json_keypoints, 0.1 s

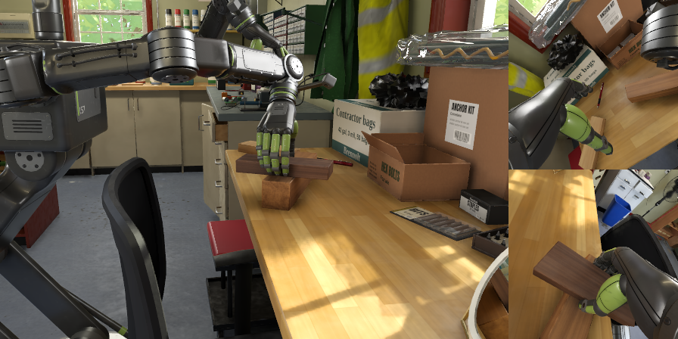R 587 -171 963, 8 -1 -100, -29 -96 -1, 61, tips 15 9 124, 21 84 125, 4 84 125, -13 84 122, -28 83 109. L 551 102 1140, 0 0 -100, -100 0 0, 96, tips 15 12 123, 21 -106 124, 4 -106 125, -13 -107 122, -28 -104 102. Camera 508 -1079 1192, 1 97 -26, 100 -1 1
{"right": {"points": [577.3, -169.7, 1082.8, 598.4, -132.6, 963.6, 574.7, -209.6, 962.7], "thumb": [15.1, 8.6, 124.4], "index": [21.1, 84.1, 125.4], "middle": [4.3, 84.2, 125.2], "ring": [-12.6, 83.7, 121.8], "little": [-27.5, 83.2, 109.2]}, "left": {"points": [551.7, 102.1, 1260.4, 493.4, 102.2, 1140.5, 609.4, 102.6, 1140.3], "thumb": [15.1, 12.0, 123.1], "index": [21.1, -105.6, 124.2], "middle": [4.0, -106.2, 125.3], "ring": [-12.6, -106.9, 121.5], "little": [-28.2, -104.4, 102.2]}}

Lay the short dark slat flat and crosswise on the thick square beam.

{"right": {"points": [577.2, -169.7, 1080.1, 596.2, -139.8, 960.9, 576.9, -202.3, 960.1], "thumb": [15.1, 44.3, 117.4], "index": [20.7, 65.6, 123.3], "middle": [4.1, 75.6, 123.9], "ring": [-12.6, 78.4, 121.2], "little": [-27.1, 81.8, 109.4]}, "left": {"points": [551.6, 102.2, 1260.4, 493.5, 102.2, 1140.4, 609.5, 102.5, 1140.3]}}
